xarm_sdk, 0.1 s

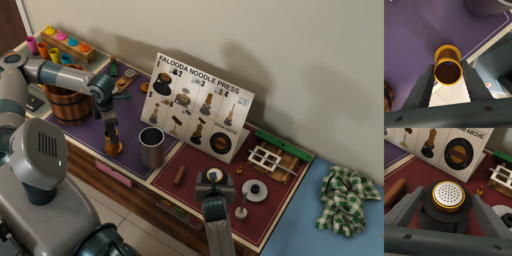R 590 -108 865, 63 52 -57, 64 -77 0, 92. L 443 289 886, 0 0 -100, -39 -92 0, 50. Base. Camera -99 -612 2198, 46 42 -78, 69 -72 2
right.set_servo_cartesian([589.9, -107.6, 865.0, 179.6, -55.0, 40.2])
right.set_gripper_position(610)
left.set_servo_cartesian([443.4, 288.6, 885.6, 179.7, 0.0, -22.9])
left.set_gripper_position(331)
base.move(0.0, 0.0, 0.0)

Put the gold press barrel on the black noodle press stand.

right.set_servo_cartesian([590.3, -107.9, 864.1, 179.6, -55.0, 40.3])
right.set_gripper_position(540)
left.set_servo_cartesian([435.3, 280.8, 934.4, 179.8, 0.0, -22.9])
left.set_gripper_position(264)
base.move(0.0, -0.1, 0.0)
